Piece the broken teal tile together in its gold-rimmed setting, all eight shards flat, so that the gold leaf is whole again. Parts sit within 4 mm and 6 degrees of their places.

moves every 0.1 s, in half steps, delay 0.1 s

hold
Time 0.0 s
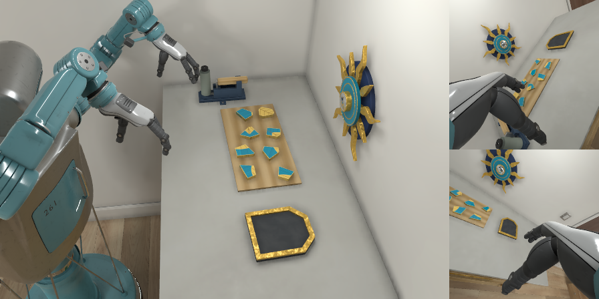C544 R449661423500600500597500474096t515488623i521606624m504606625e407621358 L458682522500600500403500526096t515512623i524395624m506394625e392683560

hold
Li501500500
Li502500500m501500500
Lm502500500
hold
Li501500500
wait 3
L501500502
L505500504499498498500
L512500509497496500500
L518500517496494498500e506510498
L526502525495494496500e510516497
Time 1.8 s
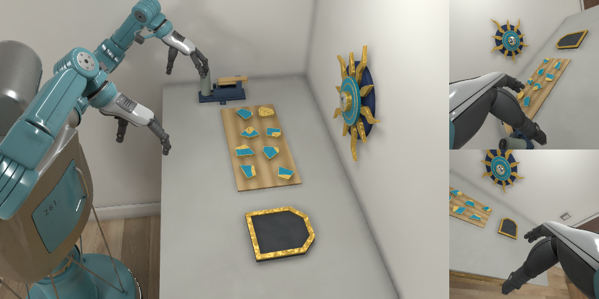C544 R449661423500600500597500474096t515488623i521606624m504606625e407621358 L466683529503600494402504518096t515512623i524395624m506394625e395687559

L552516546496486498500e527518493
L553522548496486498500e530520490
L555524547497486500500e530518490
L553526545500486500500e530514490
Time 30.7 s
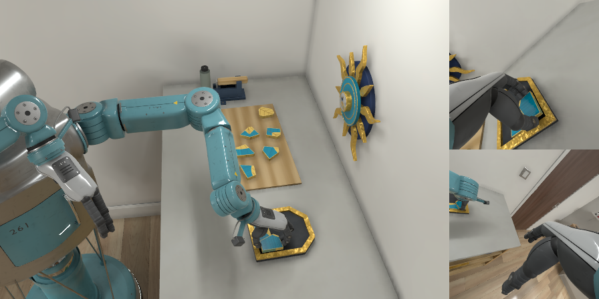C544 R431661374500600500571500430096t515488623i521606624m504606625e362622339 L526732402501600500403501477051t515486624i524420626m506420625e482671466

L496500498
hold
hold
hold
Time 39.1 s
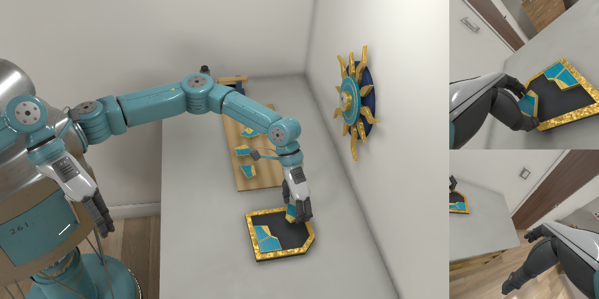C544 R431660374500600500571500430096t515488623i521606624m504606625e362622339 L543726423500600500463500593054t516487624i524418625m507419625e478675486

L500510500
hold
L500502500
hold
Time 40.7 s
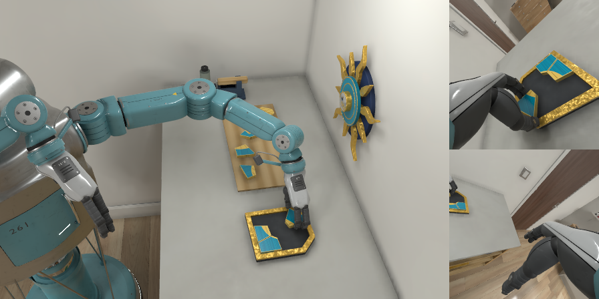C544 R431661374500600500571500430096t515488623i521606624m504606625e362622339 L543732424502600502468499595054t516487624i524418625m507419625e478677484

hold
L500498500t500497500i500501500m500502500
Lt500501500i500501500m500501500
L500496500i500499500m500499500
Lt500501500i500498500m500498500
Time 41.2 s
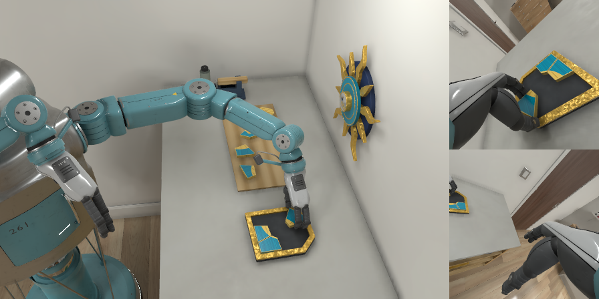C544 R431661374500600500571500430096t515488623i521606624m504606625e362622339 L543732424502600502468499595056t516489624i524418625m507418625e478677484

L500496500t500502500i500497500m500497500
L500494500t500503500i500497500m500497500
L500488500t500503500
L500484500
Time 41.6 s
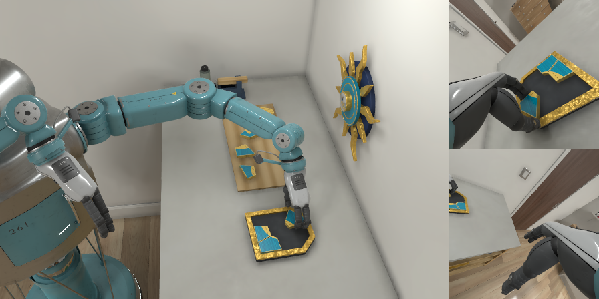C544 R431661374500600500571500430096t515488623i521606624m504606625e362622339 L543730424502600502468499595062t516491624i524415625m507415625e478676485

L500484500
L500486500
L500488500
L500492500
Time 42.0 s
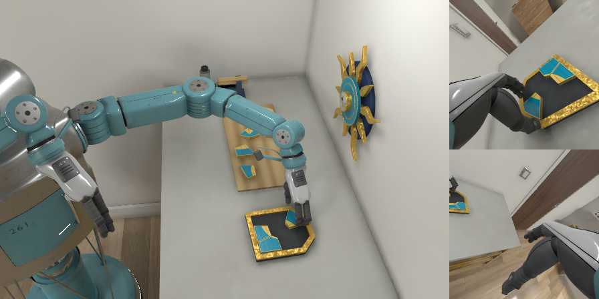C544 R431661374500600500571500430096t515488623i521606624m504606625e362622339 L543727424502600502468499595063t516492624i524415625m507415625e478675485

Lt499500500
hold
hold
L500490503500496500500t500497500i500502500m500501500
L498482511500490500500t500493500i499504500m499503500
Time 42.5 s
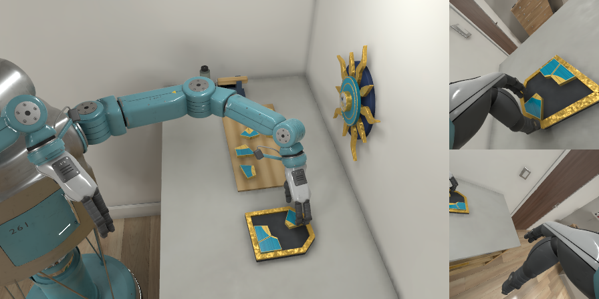C544 R431661374500600500571500430096t515488623i521606624m504606625e362622339 L543727424502600502468499595063t515492624i524415625m507415625e478675485

L497480540500482500500t500498500i500502500m500501500
L494484572498472501500m500501500
L492488603498462501500
L490494624500454500500
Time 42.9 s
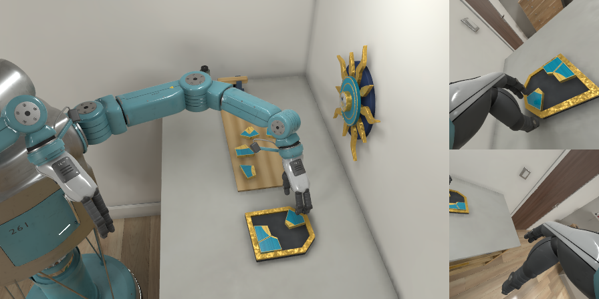C544 R431661374500600500571500430096t515488623i521606624m504606625e362622339 L543723432502600502456499590057t515489624i524417625m507416625e474674493

L487498634500452500500
L487500634498452501500
L489500633498452501500e437512567
L490500634500450500500e439516558
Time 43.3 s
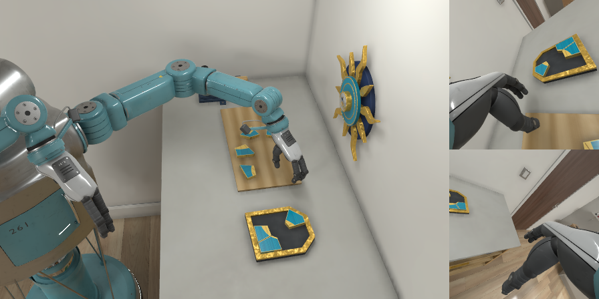C544 R431661374500600500571500430096t515488623i521606624m504606625e362622339 L540722459501600501428499570058t515489624i524417625m507416625e462676511

L489500636500450500500e441516549
L487500634498452501500e447514539
L489504633498452501500e451508531
L490506627500452500500e459506525
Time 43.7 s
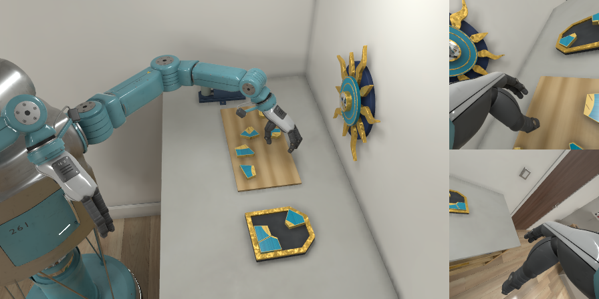C544 R431660374500600500571500430096t515488623i521606624m504606625e362622339 L538722491500600500406500535058t515489624i524417625m507416625e446679523

L491510609500460500500
L494516582500470500500
L496520548502480499500
L499520518502488499500
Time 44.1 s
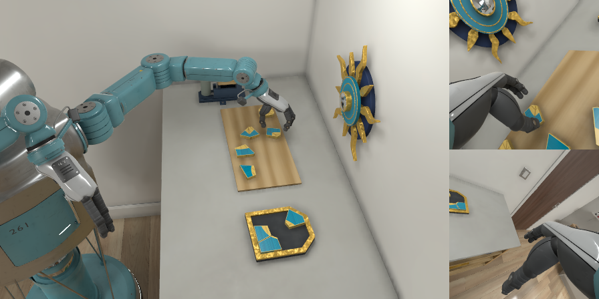C544 R431660374500600500571500430096t515488623i521606624m504606625e362622339 L536724511500600499401500511058t515489624i524417625m507416625e442680526

L500516503500494500500
L500510500
hold
hold
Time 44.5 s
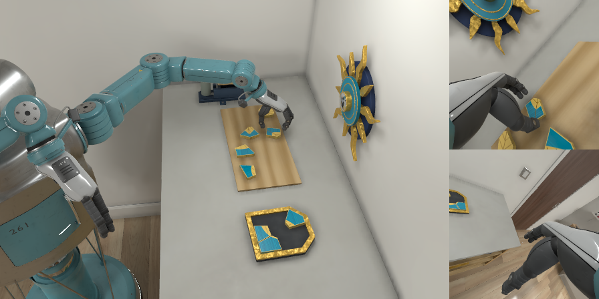C544 R431661374500600500571500430096t515488623i521606624m504606625e362622339 L536728513500600500400500505058t515489624i524417625m507416625e441680526

hold
L502516499
L502530499
L502530499
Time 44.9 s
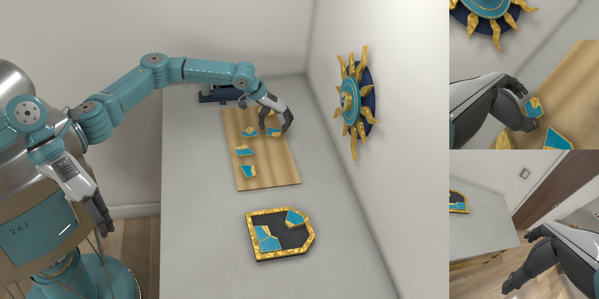C544 R431661374500600500571500430096t515488623i521606624m504606625e362622339 L536731513500600500400500505058t515489624i524417625m507416625e441680526

L500522500
L498512501501500502500
hold
hold
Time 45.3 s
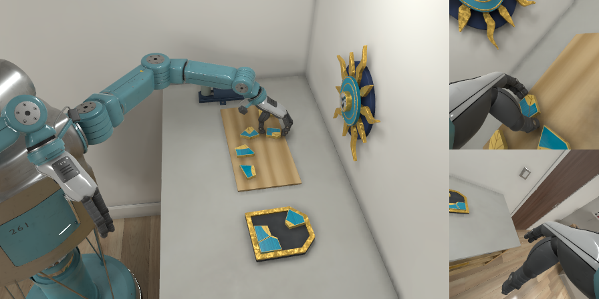C544 R431661374500600500571500430096t515488623i521606624m504606625e362622339 L536734513499600500400499505058t515489624i524417625m507416625e441680526

hold
Lt500495500i500506500m500506500
Lt500489500i500511500m500511500
Lt500497500i500502500m500501500
Lt501493499i499503500m500502499
hold
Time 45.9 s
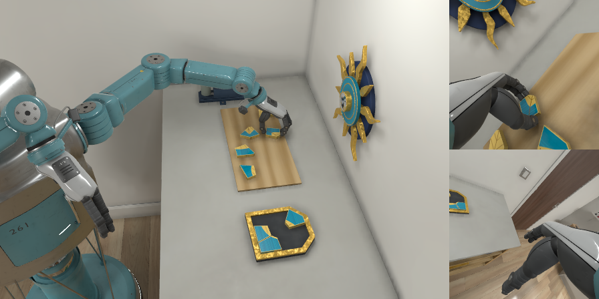C544 R431661374500600500571500430096t515488623i521606624m504606625e362622339 L536734513499600500400499505048t515484624i524422625m507422626e441680526

Li499504500m500503500
L500494500t500495500i500504500m500503500
L500484500i500505500
L498468491t500494499m500503499
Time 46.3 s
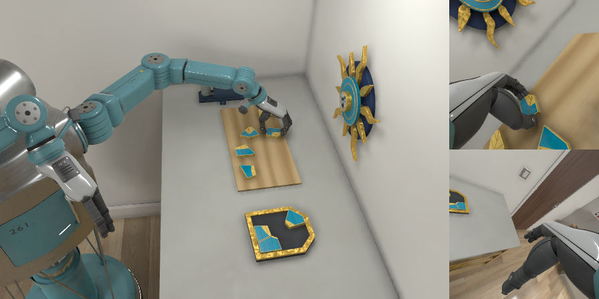C544 R431661374500600500571500430096t515488623i521606624m504606625e362622339 L536733513499600500400499505045t515483624i524423625m507422625e441680526

L498452477500496500500t500493499
L492450446500494500500
L486462408500492500500e509496496
L482478382500490500500e520496490
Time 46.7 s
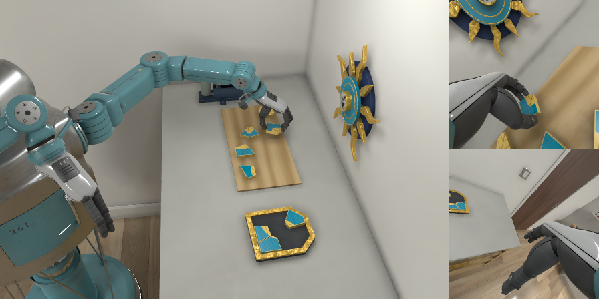C544 R431660374500600500571500430096t515488623i521606624m504606625e362622339 L535725508500600500400500502045t515483624i524423626m507423625e441678526

L482490372500488500500e528496484
L480498373500488500500
L480502373500488500500
L482500372497488500500
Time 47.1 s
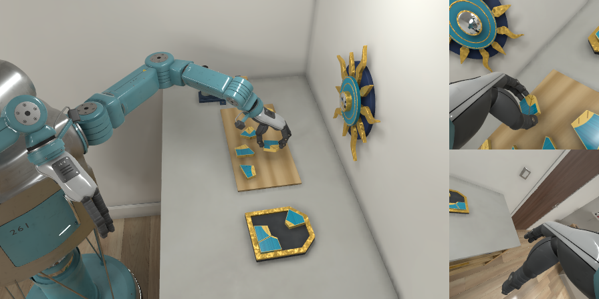C544 R431661374500600500571500430096t515488623i521606624m504606625e362622339 L531722479500600501400500493045t515483624i524423626m507423625e450677521

L480500373498488501500
L480500373498490501500
L482500372500490500500
L480502373500488500500e574488415
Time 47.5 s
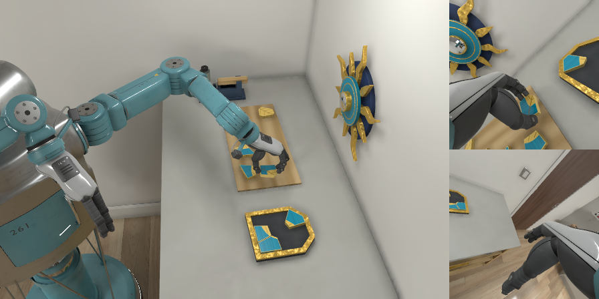C544 R431661374500600500571500430096t515488623i521606624m504606625e362622339 L526722451500600500401500485045t515483624i524423626m507423625e464676508

L480504373500488500500
L483508390499490498500
L487520415498492501500
L492522446
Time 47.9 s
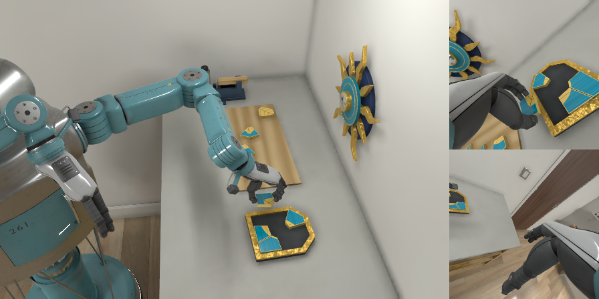C544 R431661374500600500571500430096t515488623i521606624m504606625e362622339 L522724427500600500403500477045t515483624i524423626m507423625e476675489

L495520476500498500500
L498516494500498500500
L500512500
hold
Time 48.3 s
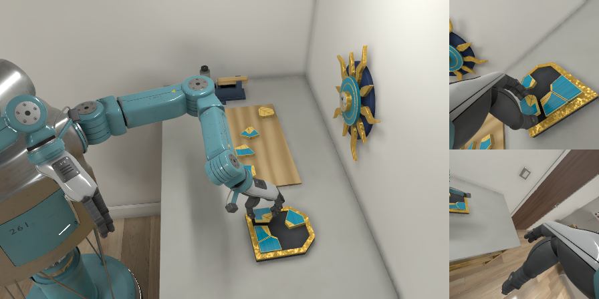C544 R431661374500600500571500430096t515488623i521606624m504606625e362622339 L522727421500600500403500475045t515483624i524423626m507423625e477675486

L501502502
hold
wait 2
L500502500499498498500
L498504501496498495500
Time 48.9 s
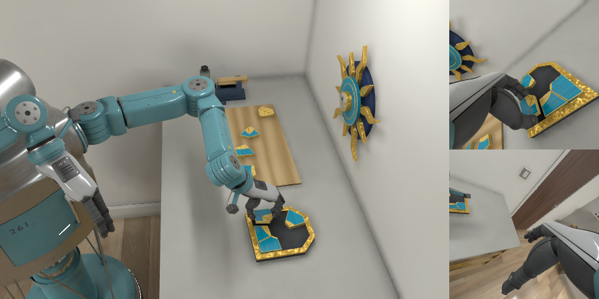C544 R431661374500600500571500430096t515488623i521606624m504606625e362622339 L522728422500600500403500475045t515483624i524423626m507423625e477676486

L498508501498498497500
L500512500
L500512497
L499510498
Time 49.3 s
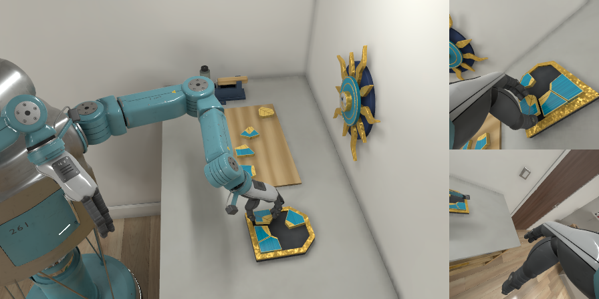C544 R431660374500600500571500430096t515488623i521606624m504606625e362622339 L522730422502600499403501474045t515483624i524423626m507423625e477676487

L497506500
L496504501
L493502500500498500500
L493502500
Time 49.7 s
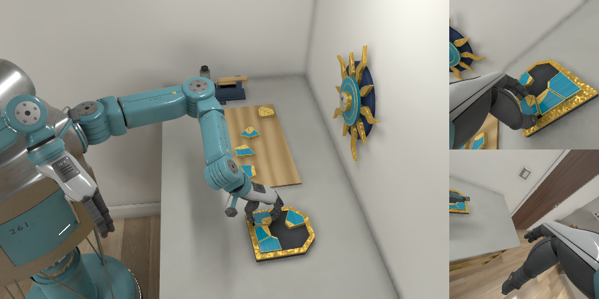C544 R431661374500600500571500430096t515488623i521606624m504606625e362622339 L521732422502600499404501474045t515483624i524423626m507423625e477677487

hold
hold
hold
L500498500t500497500i500502500m500501500
L500496500t500501500i500501500m500501500
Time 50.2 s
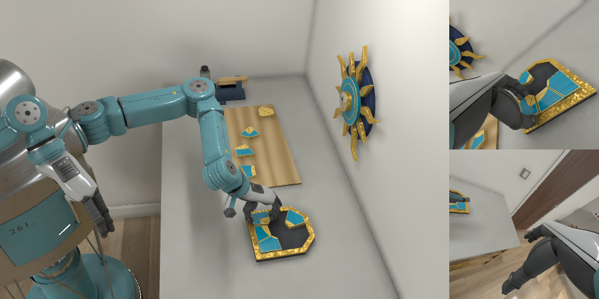C544 R431661374500600500571500430096t515488623i521606624m504606625e362622339 L520732422502600499404501473045t515483624i524423626m507423625e477677487

Li500499500m500499500
L500496500t500501500i500498500m500498500
L500496500t500502500i500497500m500497500
L498494501t500503500i500496500m500497500
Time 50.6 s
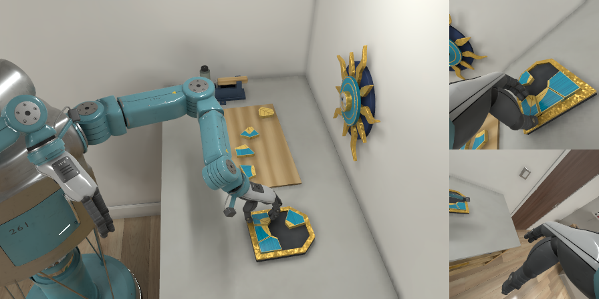C544 R431661374500600500571500430096t515488623i521606624m504606625e362622339 L520731421502600499404501473049t515485624i524421626m507421625e477677487

L498490501
L500486500
L500484500
L500484500
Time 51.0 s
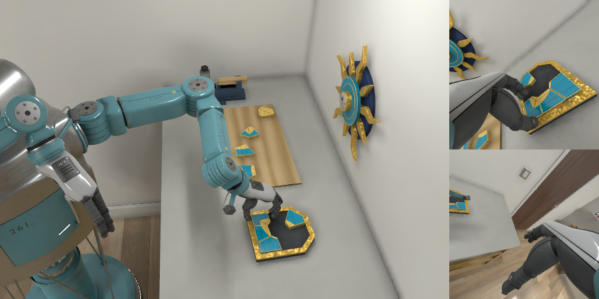C544 R431661374500600500571500430096t515488623i521606624m504606625e362622339 L520728422502600499404501473054t514487624i524418626m507419625e477676487

L500488500
L500492500
hold
hold
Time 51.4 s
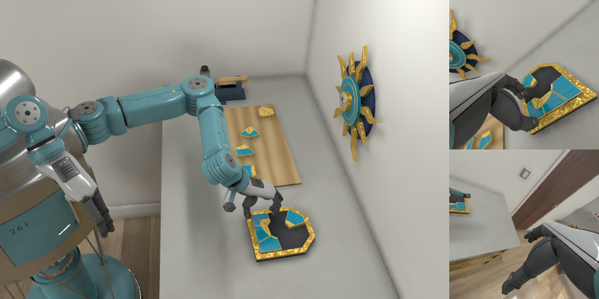C544 R431661374500600500571500430096t515488623i521606624m504606625e362622339 L520726422502600499404501473054t514487624i524418626m507419625e477676487

hold
L500492503t501497500i500501500m500501500
L498482511t501493500i500503500m500503500
L494478539500502500500t501498500i500501499m499500500
L489482573t500495500i500503500m500502500
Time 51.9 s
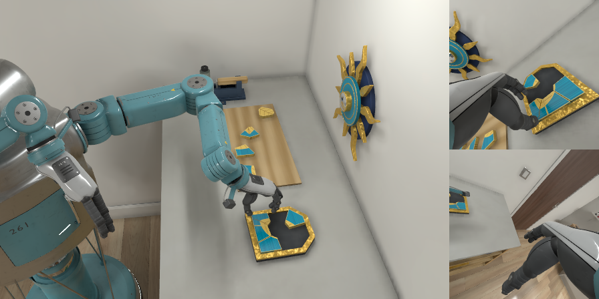C544 R431661374500600500571500430096t515488623i521606624m504606625e362622339 L520724425502600499404501474047t515483624i524420626m507421625e475675491

L486490605501502502500t500502500i500501500m500501500
L483496625501502502500m500501500
L481500632501504502500
L481504629e409512595
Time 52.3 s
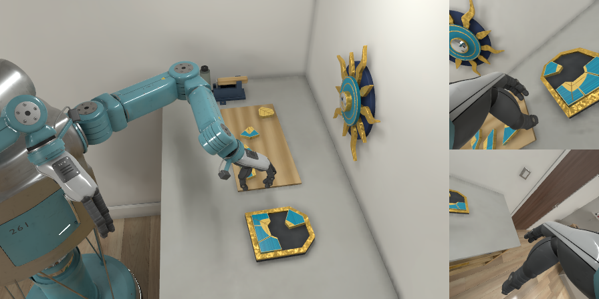C544 R431661374500600500571500430096t515488623i521606624m504606625e362622339 L516722450501600499403501476048t515484624i524421626m506421625e461676512

L484510609501502502500t500501500e417512569
L488518581501502502500
L493522548
L497520520
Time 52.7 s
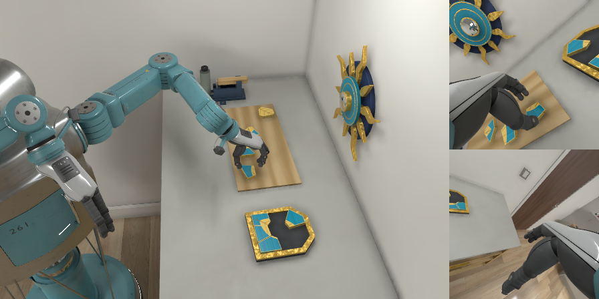C544 R431661374500600500571500430096t515488623i521606624m504606625e362622339 L514725467500600499403500477049t515485624i524421626m506421625e448677522

L501516504
L501510502
L502504499
hold
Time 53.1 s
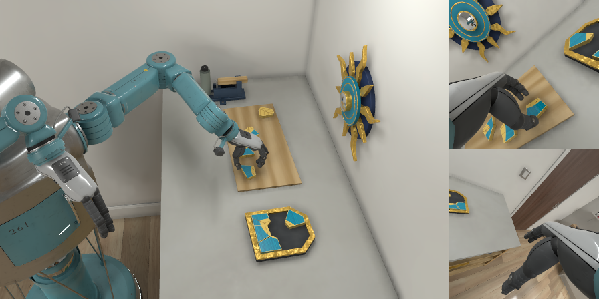C544 R431660374500600500571500430096t515488623i521606624m504606625e362622339 L514728469500600500403500477049t515485624i524421626m506421625e446677523

hold
L500500500
L500502500
L500516500
L500528500501500502500
L500530500
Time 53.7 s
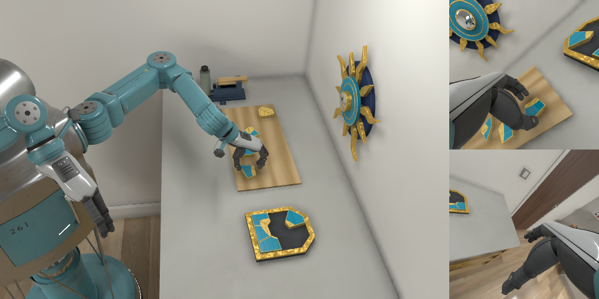C544 R431661374500600500571500430096t515488623i521606624m504606625e362622339 L514730469500600500403500477049t515485624i524421626m506421625e447677523

L502522499
L500512500
hold
hold
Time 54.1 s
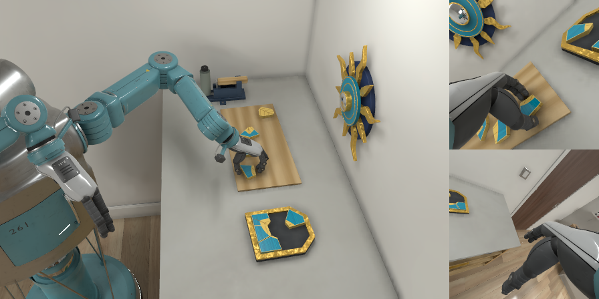C544 R431661374500600500571500430096t515488623i521606624m504606625e362622339 L514734469499600500403500477049t515485624i524421626m506421625e447677523

hold
Lt500494500i500506500m500505500
Lt500489500i500512500m500511500
Lt500495500i500505500m500505500
Lt500495499i500502499
Lt500495499i499500499m500501499
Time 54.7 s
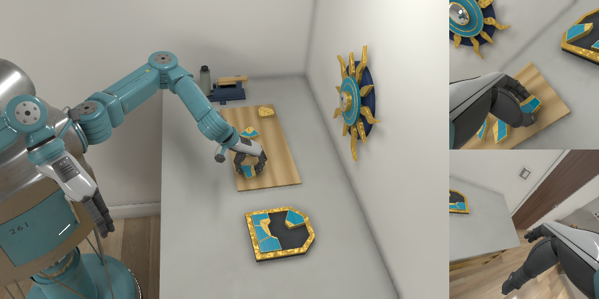C544 R431661374500600500571500430096t515488623i521606624m504606625e362622339 L514734469499600500403500477035t515479624i524429626m506428625e447677523

Lt500494499i499503499m500503499
L500494500m500504499
L500484500i500503500
L502474499500504500500
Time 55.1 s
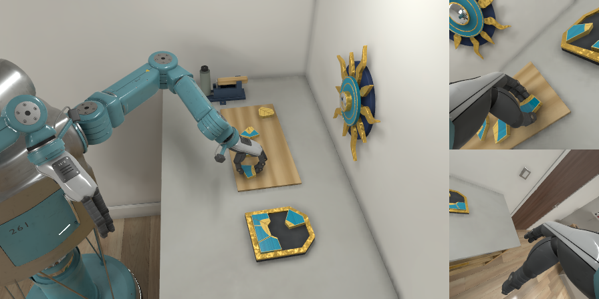C544 R431661374500600500571500430096t515488623i521606624m504606625e362622339 L514733469499600500403499477034t515477624i523429625m506428625e447677523

L502466496502512499500t500495499
L505464486500522500500
L509468476500534500500
L517476462500546500500e506506498
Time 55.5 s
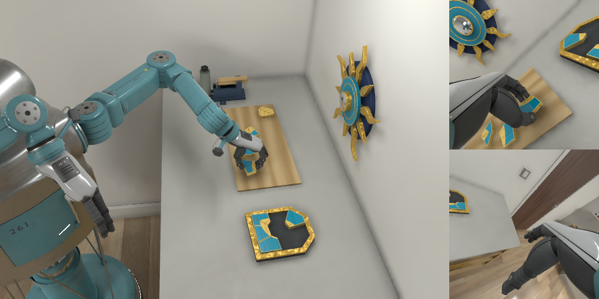C544 R431660374500600500571500430096t515488623i521606624m504606625e362622339 L514727467500600500401500485033t515477624i524430625m506428625e446677523

L523480450500558500500e514508492
L526486441500566500500
L527492435500570500500
L529496431500572500500
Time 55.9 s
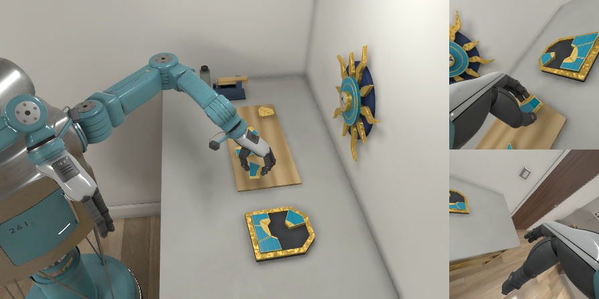C544 R431661374500600500571500430096t515488623i521606624m504606625e362621339 L518723457500600501403499525033t515477624i524430625m506428625e450677521

L529498431499574498500
L530500430499574498500
L530500430500574500500
L530502433500572500500
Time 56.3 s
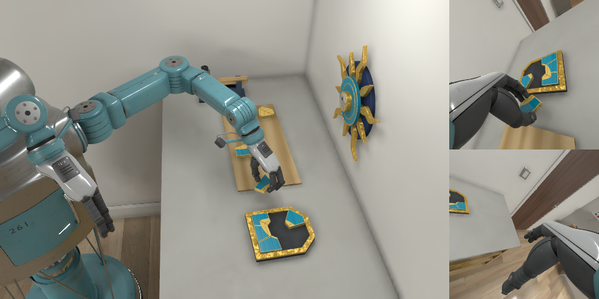C544 R431660374500600500571500430096t515488623i521606624m504606625e362621339 L525722443500600500430500571033t515477624i524430625m506428625e460676513

L527506435499570498500
L524510442499564498500
L519514451500556500500
L513520468500544500500
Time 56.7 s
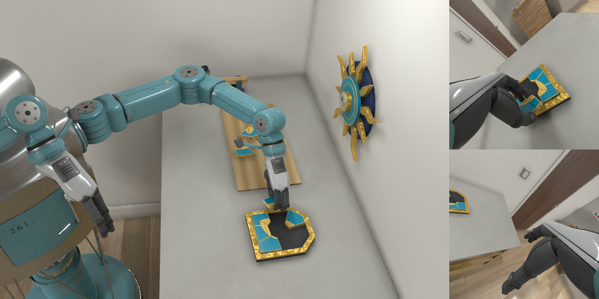C544 R431661374500600500571500430096t515488623i521606624m504606625e362621339 L531724427500600500478500598033t515477624i524430625m506428625e474675494

L508520484499532498500
L504518495500518497500
L500512500502508499500
L500506500
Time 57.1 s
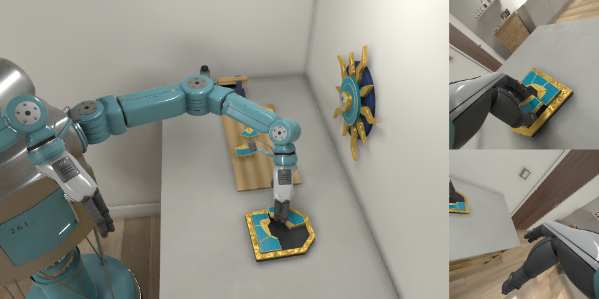C544 R431661374500600500571500430096t515488623i521606624m504606625e362621339 L532728424500600500498500600033t515477624i524430625m506428625e477676488

L500502500
hold
hold
L500502500
L500504500500500503500
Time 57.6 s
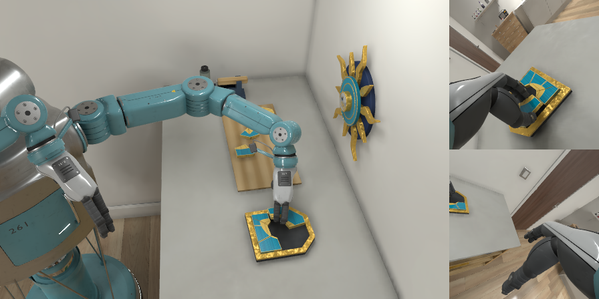C544 R431661374500600500571500430096t515488623i521606624m504606625e362621339 L532728424500600500499500600033t515477624i524430625m506428625e477676488

L500508500
L500512500
L500514500
L500512500
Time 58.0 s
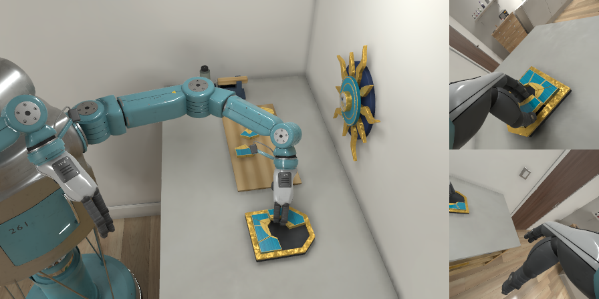C544 R431661374500600500571500430096t515488623i521606624m504606625e362621339 L532730424499600500499500600033t515477624i524430625m506428625e477677487

L500508500
hold
hold
hold
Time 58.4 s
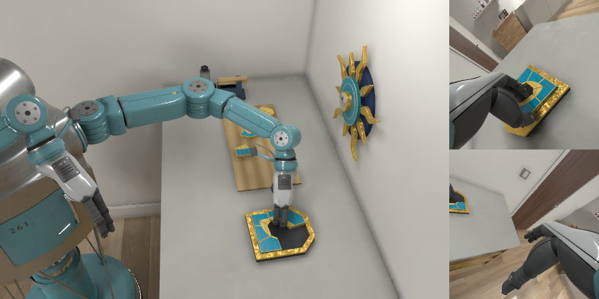C544 R431661374500600500571500430096t515488623i521606624m504606625e362621339 L532732424499600500499500600033t515477624i524430625m506428625e477678487

Lt500497500i500501500m500502500
L500498500t501500500i500501500m500501500
Lt500501500i500499500m500499500
L500496500t500502500i500498500m500498500
L500496500t500502500i500497500m500497500
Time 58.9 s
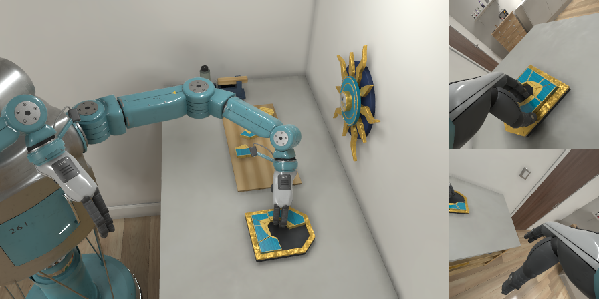C544 R431661374500600500571500430096t515488623i521606624m504606625e362621339 L532731424499600500499500600036t515479624i524429625m507427625e477678487

L500494500t500503500i500495500m500497500
L500490500t500503500
L500484500
L500482500t500502500
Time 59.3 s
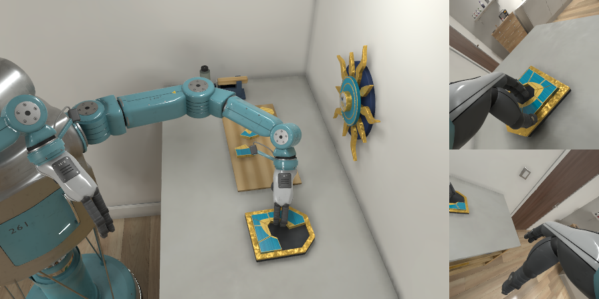C544 R431661374500600500571500430096t515488623i521606624m504606625e362621339 L532729424499600500498500600043t515482624i524424625m507424625e477677487

L500484500
L500488500
hold
L500498500
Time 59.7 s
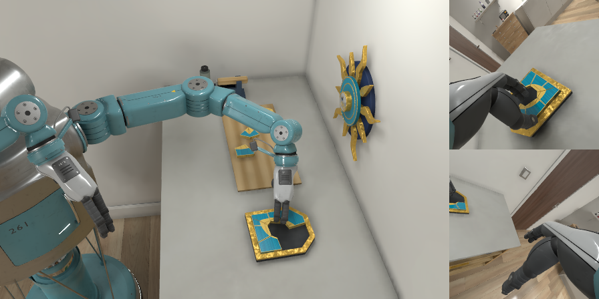C544 R431661374500600500571500430096t515488623i521606624m504606625e362621339 L532727424499600500499500600044t515483624i524424625m507424625e477676487

hold
hold
L500490503t500505500i500495500m500494500
L497482510500498500500t500507500i500493500m500493500
L488480534500496500500
